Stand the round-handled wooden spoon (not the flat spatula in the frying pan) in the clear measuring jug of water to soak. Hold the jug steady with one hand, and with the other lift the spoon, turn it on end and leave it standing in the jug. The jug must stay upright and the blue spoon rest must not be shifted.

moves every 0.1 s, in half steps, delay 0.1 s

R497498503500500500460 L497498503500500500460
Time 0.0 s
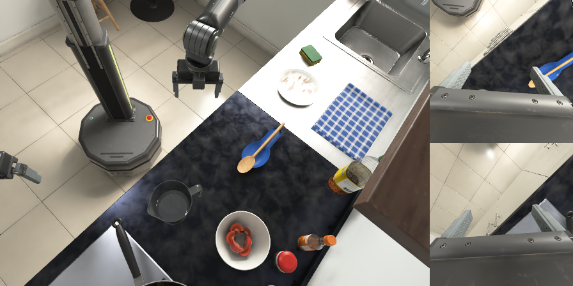C565 R395662290500600500600500505110e366634353 L506663361500600500600500505110e531606430

R501500503501502498460 L499496497497502501460
R505500504504504495460 L501492485495506502460
R511502504509510492500 L502488469492512504460
R518504502514514490460 L505482449489518507460
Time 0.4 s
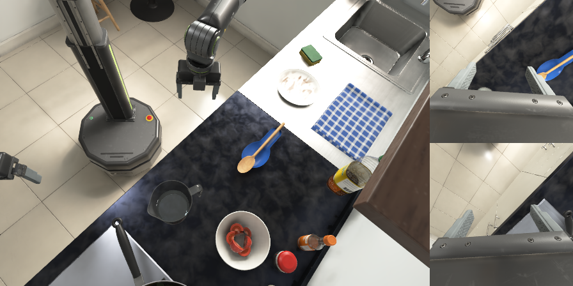C565 R397662291503600503600497501090e365632351 L506662357498600497600502500077e531606428

R525504502518518485460 L508476429486524510460
R528504505521522482467 L508472416483528511473
R529504508524524481500 L508470408482530511500
R527502507524524481500 L509468406482532511500
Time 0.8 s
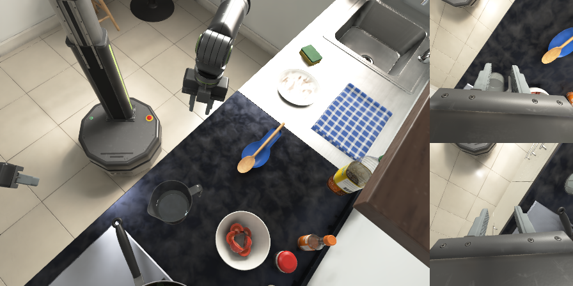C565 R403663291517597517598486484043e363627346 L508656339487598487597510479036e528614417

R526502509522524480500 L510468404481532512500
R524500510522524480500 L510468404483532513500
R524498510524524481500 L507466405483532511500
R524498510524524481500 L506466407482530511500
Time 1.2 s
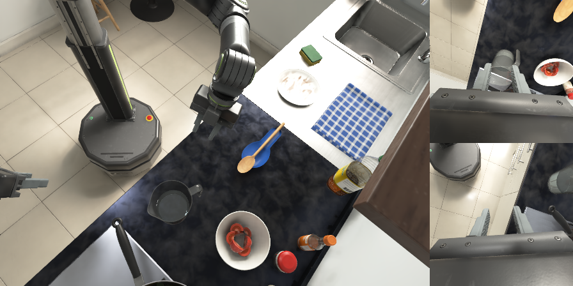C565 R410664292535589529590477463043e360624343 L511650317473594480587515454036e522620398

R520498511522524480500 L505466411482530511500
R520496511522524480500 L504466415481530512500
R520494511524524481500 L502466420479530512500
R519494513524524481500 L502466427480530510500
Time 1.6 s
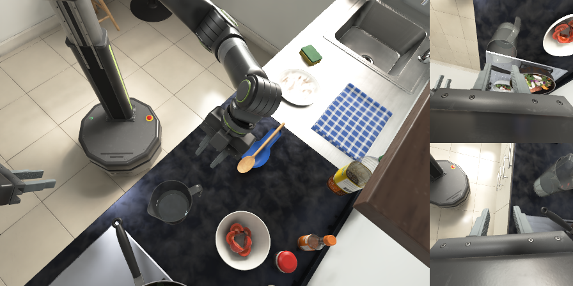C565 R415664293553577535577473443043e357625342 L512643297458587475572516433036e515618378

R519496513524522481500 L499468434480528508500
R517494512522522480500 L496470444480526508500
R517492512522524480500 L497476459483520507500
R518494510524524481500 L496482473488514504500
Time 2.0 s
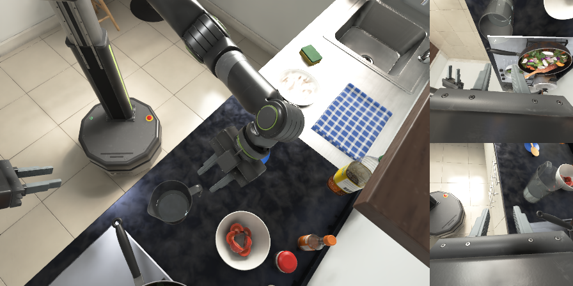C565 R420663295572559536559475424043e354630344 L512636283446580473555510417036e508608363

R518492510524522481500 L496488488491508501500
R518492510524522481500 L497494497
R516492508524522481500 L497498503498500499500
R516494508524524481500
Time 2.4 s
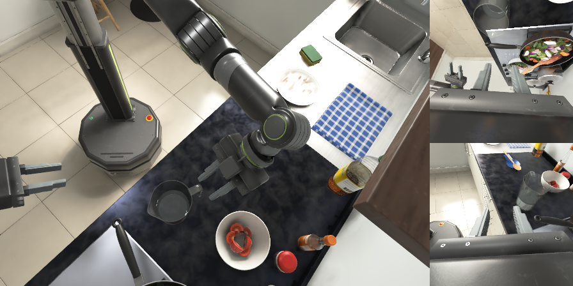C565 R425662295585541532542482411043e353634347 L512636281444578472553507415036e506605360

R517494506524524481500
R518492504524522481500
R516492503523520482500
R514496503520518484500
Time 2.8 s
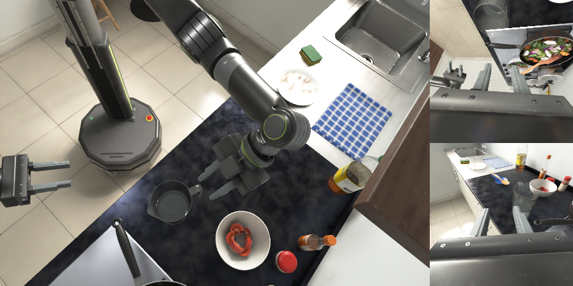C565 R429661295594526524527493404043e352640352 L512636281445579472553507415036e506605360

R512496502515514486500 L496496505
R507496504510510491500
R502496505506506496500
R499496504
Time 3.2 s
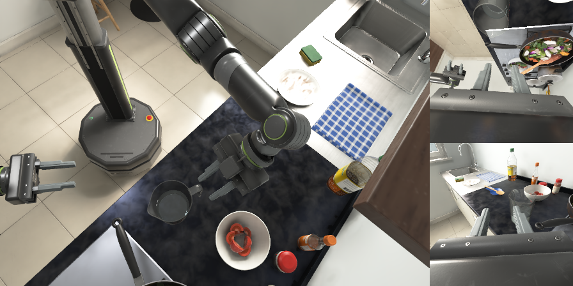C565 R431661295597517518518500402043e353643355 L512635281445579472553507415036e506605360

hold
hold
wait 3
R496496507 L493496508
R495494509 L490494509
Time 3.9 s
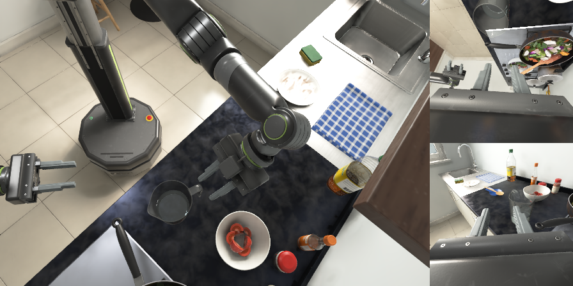C565 R431661295597517518518500402043e353643355 L511635281445579472553507415036e506605361

R495496509
L496496507
hold
hold
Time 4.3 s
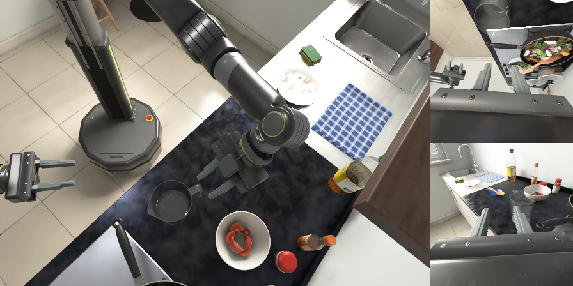C565 R431661296597517518518500402043e353644356 L511635282445579472553507415036e507606361

L494500504
R497504503e501500492 L494506504e493500489
R497518503e501514492 L496518507e493512489
R497532503e501526492 L496530505e493526489
R497542503e501532492 L496542505500500500500e493534489
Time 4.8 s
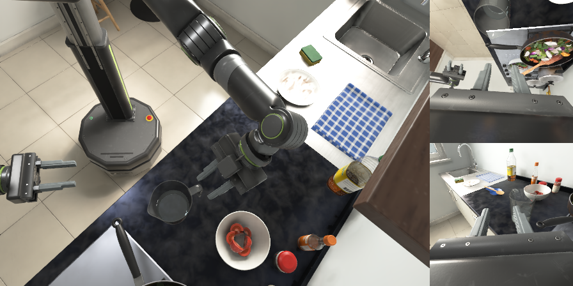C565 R431665296597517518518500402043e353648356 L511640282445579472553507415036e507610361

R499550504e501532490 L494552504e491538490
R499546504e501530490 L494546504e492536491
R496538505e501532492 L496538505e493534489
R496538505e501532492 L496538505e493534489
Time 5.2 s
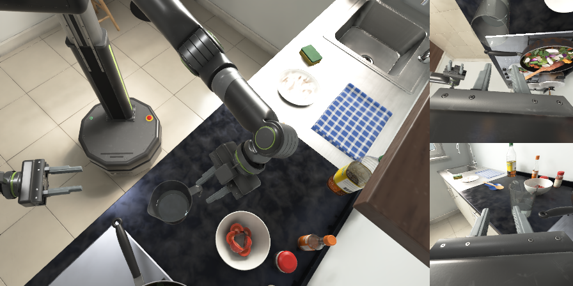C565 R431676296597517518518500402043e353657355 L511650282444578473553508415036e507620361

R496540505e501532492 L496538505e493534489
R497538503e501532492 L496538505e493534489
R497538503e501532492 L496540505e494534492
R499536504e501532492 L496538505e494534492
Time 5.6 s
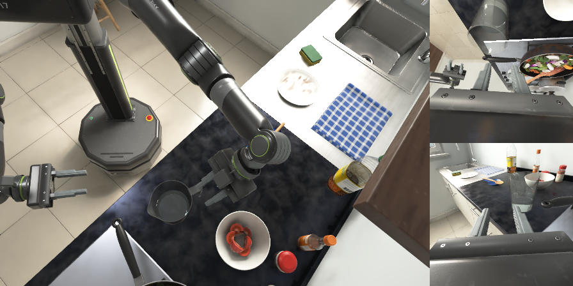C565 R430685296597517518518500402043e353666355 L511660282444579473553508415036e507629361

R499536504e503532492 L496536505e495532490
R497538503e501532492 L496536505e493532489
R497538503e501532492 L496536505e493532489
R497530503e502534494 L494530504e495532490
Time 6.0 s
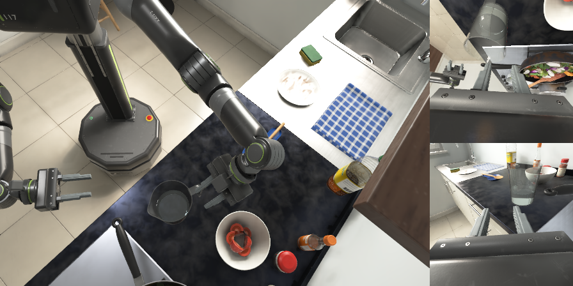C565 R431693296597517518518500402043e353675355 L511668282444579473553508415036e507638361

R499518504e502528494 L494518504e495522490
hold
hold
hold
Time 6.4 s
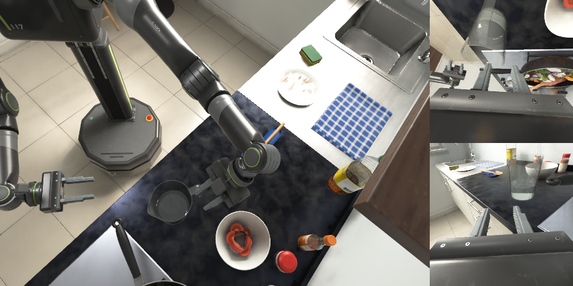C565 R431697296597517518518500402043e353680356 L511671282444579473553508415036e507642361

L496500505
hold
R497498503 L495500502
L490504499499500504500
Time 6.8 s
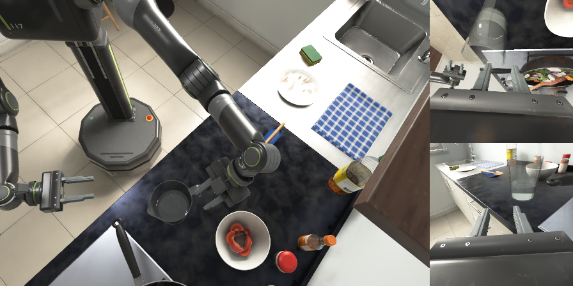C565 R431697296597517518518500402043e353680355 L511671282444579473553508415036e507642361

L483512494496500507500
L470522488492500510500
L462532481491500514500
L457540477490500516500
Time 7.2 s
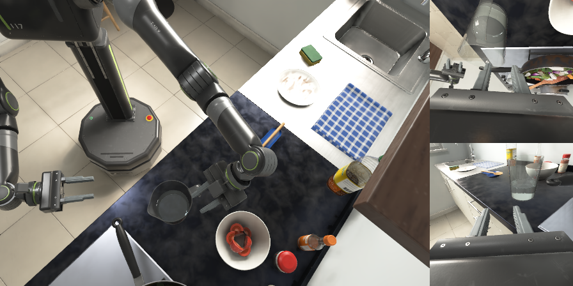C565 R431697296597517518518500402043e353680356 L507675279439574470552508415036e504645360

L453544476488500515500
L455544478492498512500
L459540484496498507500
L466534488497500503500
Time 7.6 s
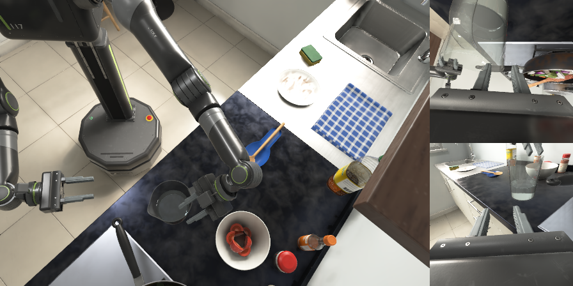C565 R431697296597517518518500402043e353680356 L498686273432565465551508415036e499649357

L473526493
L480516497
L487510502
hold
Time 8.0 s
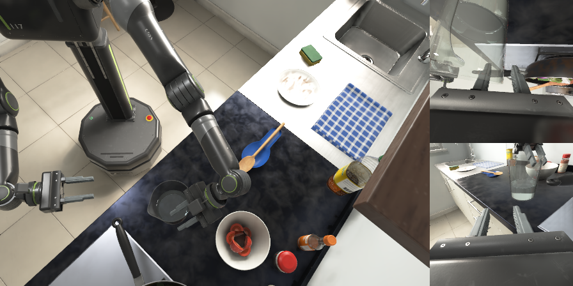C565 R431697296597517518518500402043e353680356 L493691270432564465551508414036e496650355

L494498504
L496496505500500500464
hold
hold
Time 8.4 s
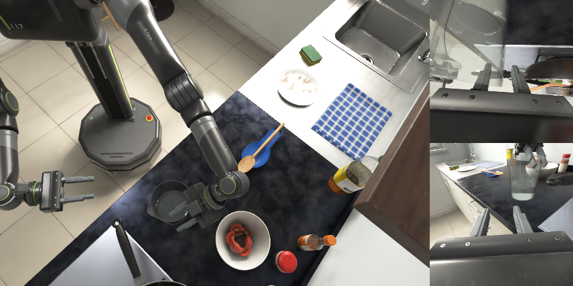C565 R431697296597517518518500402043e353680356 L493692270431564465551508414036e496649354

hold
hold
hold
hold
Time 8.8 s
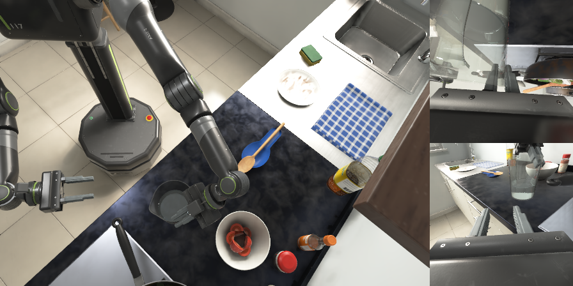C565 R431697296597517518518500402043e353680356 L493692270432564465551508414011e496649354

hold
L494492506
L496484507500498500500
L496476505500492500500
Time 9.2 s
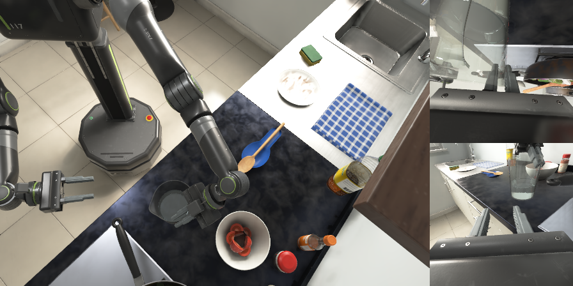C565 R431697296597517518518500402043e353680355 L493692270432564465551508415011e496651356

L496468505500488500500
L496468507500480500500
L498470506500474500500
L500478506501468503500
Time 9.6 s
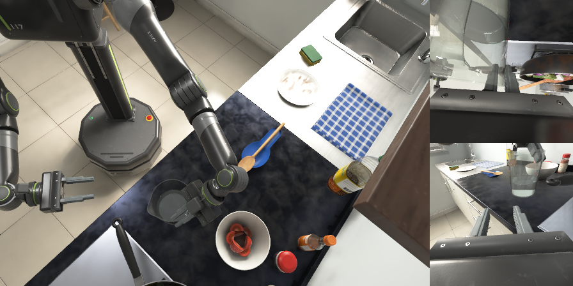C565 R431697296597517518518500402043e353680356 L493687270437565456562507422011e501659364

L500482506501466503500
L501486509501464503500
L501486511500464500500
L501486515502464501500
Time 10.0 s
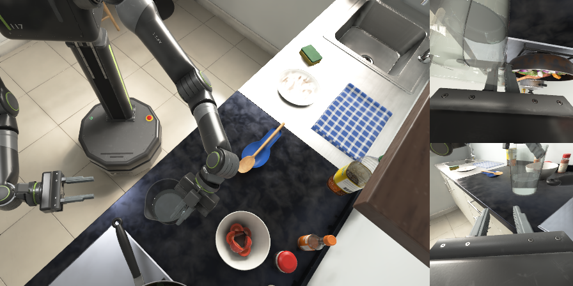C565 R431697296597517518518500402043e353680356 L494684271451564441580507441011e504666375

L500486519501464503500
L499488521501464503500
L500490525501464503500
L499490527501466503500
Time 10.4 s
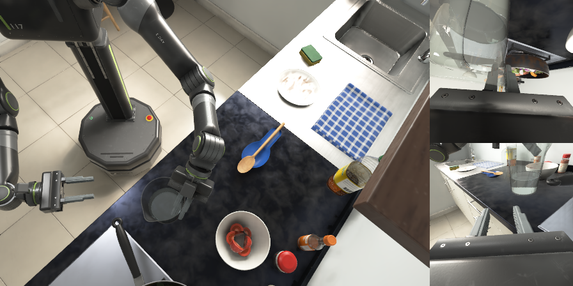C565 R431697296597517518518500402043e353680356 L495682274470564430594506466011e506672384

L499492529501466503500
L499492529501464503500
L498494531501464503500
L495494534499464502500
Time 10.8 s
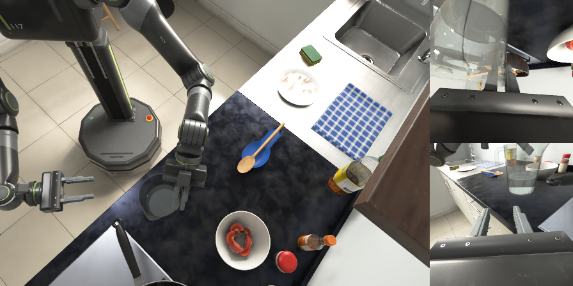C565 R431697296597517518518500402043e353680355 L495681280490564424599506492011e505676389

L494494536499464502500
L494494536499464504500
L492496535501464504500
L490496535501464503500
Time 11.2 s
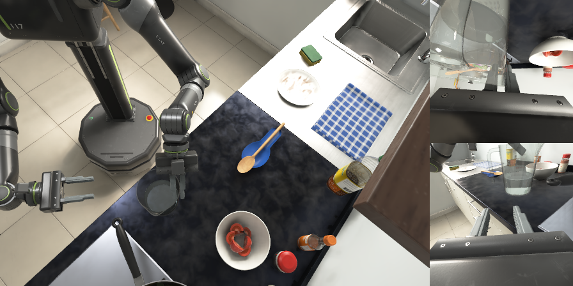C565 R431697296597517518518500402043e353680355 L495681287511564424598507520011e500682392

L490498535499464502500
L488500534499462502500
L486500533499464502500
L483498530499464502500
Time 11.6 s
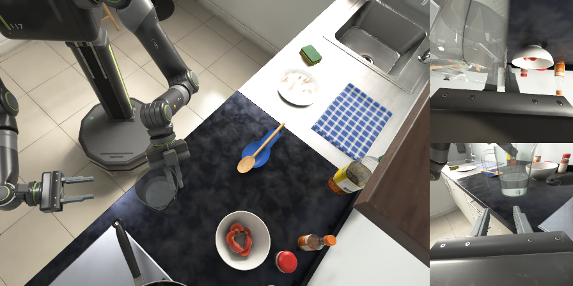C565 R431697296597517518518500402043e353680355 L494682294532564430588507547011e489690390

L481500530499464502500
L480502527499464502500
L479502524499464502500
L476502519499464502500
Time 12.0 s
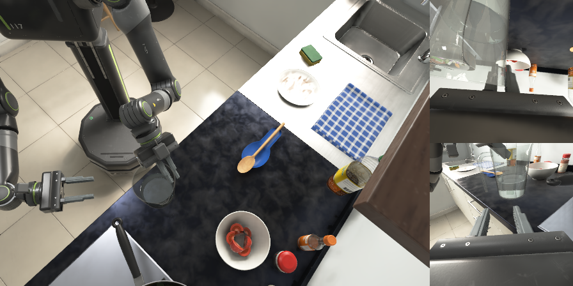C565 R431697296597517518518500402043e353680355 L491683300551564442572506570011e471696386

L474504514499464502500
L471504511499466502500
L470504509497466501500
R502498505 L469506504497466501500
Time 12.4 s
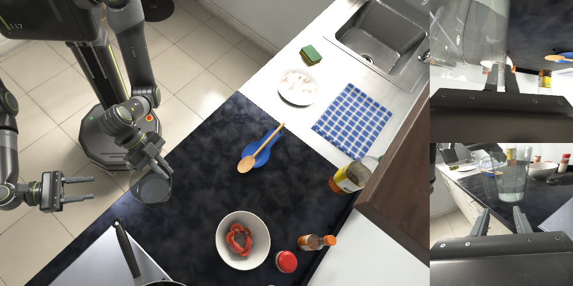C565 R431697296597517518518500402043e353680355 L486684303565564458550506587011e454697381

R508498509499500496500 L468506502499466502500
R513498511500502494500 L471510499499472502500
R517498512502502494500 L475512498497478501500
R517498512500500494500 L483514500497486501500
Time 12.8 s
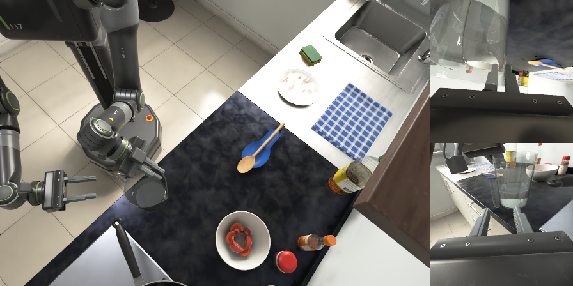C565 R433697297597514517517500402043e355680357 L480688303573564475527506596011e444695376

R515498512500500494500 L489514501497492501500
L493512502
L497510503497500501517
hold
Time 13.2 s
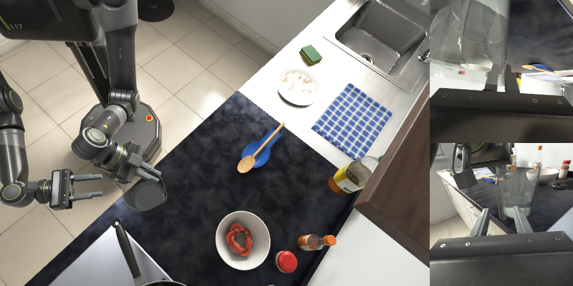C565 R436697298598511517517500402043e356680357 L479691303574564479522506597011e442695377

R499498504
R499498504 L497498501
hold
hold
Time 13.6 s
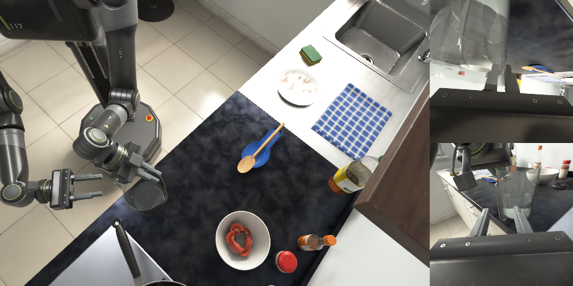C565 R436697298598511517517500402043e356680357 L479692303574564479522507597025e443695377

hold
hold
hold
hold
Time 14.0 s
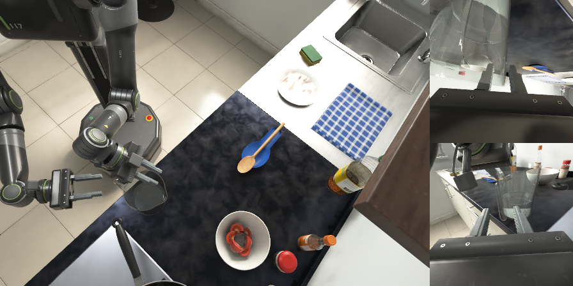C565 R436697298598511517517500402043e356680357 L479692303574564478522507597028e443695377

L500498500
R499498502
L500498500
hold
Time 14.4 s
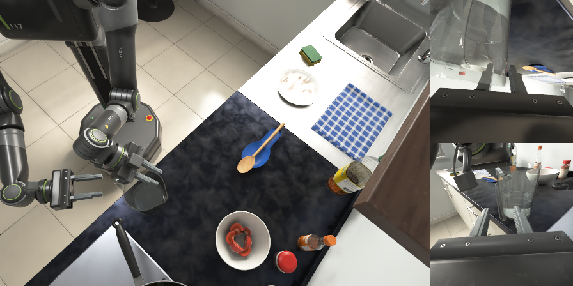C565 R436697298598511517517500402043e356679356 L479692302574564478522507597028e443695376

hold
R504496506499498502497 L492490504500500500504
R514496509498496506500 L485478507500500500508
R528496512496492511500 L473464510
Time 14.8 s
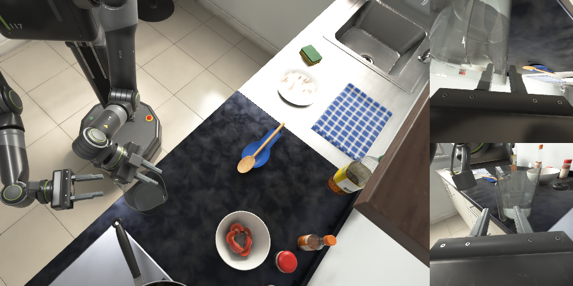C565 R438697298597513519519500402043e357678356 L478690303574564478522507597028e442694376

R539500515497490514500 L468452512
R547500518498492512500 L476448515496498499500
R549504517499494510460 L492452516493498496492
R542504514497496508500 L521466520489498496500
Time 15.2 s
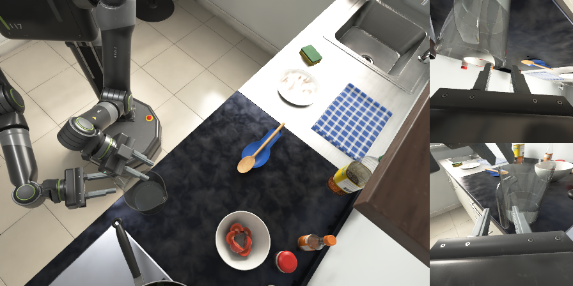C565 R448698301594522525525500403026e364670352 L473680305575563477522510597036e436693374

R529504514 L550482521484496497500
R518504510 L576500524482492496500
R507504504 L595512526482490498500
L598518529482490502500
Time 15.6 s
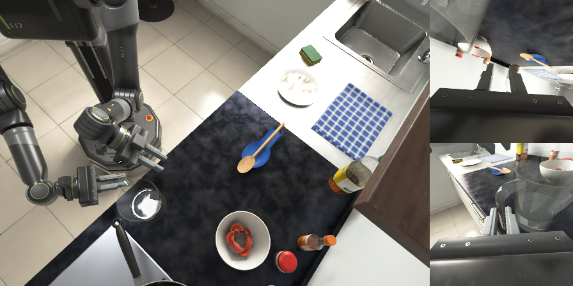C565 R454698303594523526527499404014e367666350 L489679310577558473517522596028e452696379

R495504502 L594520534485490506500
L593522538489488509500
L592522540490486511500
L591524542491484514500
